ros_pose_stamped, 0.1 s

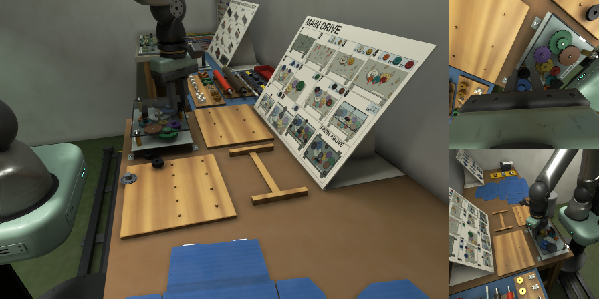R 405 156 85, 0 0 -100, -82 -57 0, 25. Base. Camera 363 -534 362, 19 83 -53, 97 -24 -2
pose: {position: {x: 0.4054, y: 0.1556, z: 0.0854}, orientation: {x: -0.885, y: 0.465, z: 0.000, w: 0.001}}
gripper: {position: 0.0249}
base: {forward: 0.0000, left: 0.0000, turn_left: 0.000}

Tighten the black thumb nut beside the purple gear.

pose: {position: {x: 0.4052, y: 0.1555, z: 0.0856}, orientation: {x: -0.758, y: 0.652, z: 0.000, w: 0.001}}
gripper: {position: 0.0207}
